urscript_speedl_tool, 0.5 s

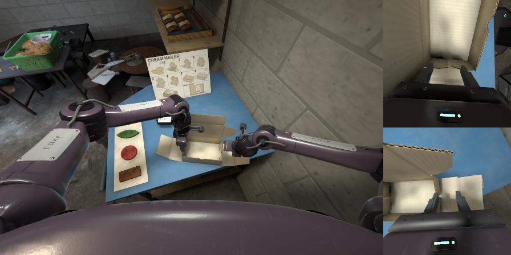R 203 662 322, 0 91 42, 100 4 -8, 42. L -43 682 355, 0 100 1, -12 1 -99, 68. Base. Head 0 56. Camera 764, 0 83 56, 100 0 0

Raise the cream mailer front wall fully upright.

speedl(in_tool([0.001, 0.227, -0.019, 0.09, -0.70, 0.08]), a=5) # right
rq_move(157) # right
speedl(in_tool([0.000, 0.000, 0.000, 0.00, 0.00, 0.00]), a=5) # left
rq_move(97) # left
set_base([0.000, 0.000, 0.000])
set_head([0.00, 0.00])
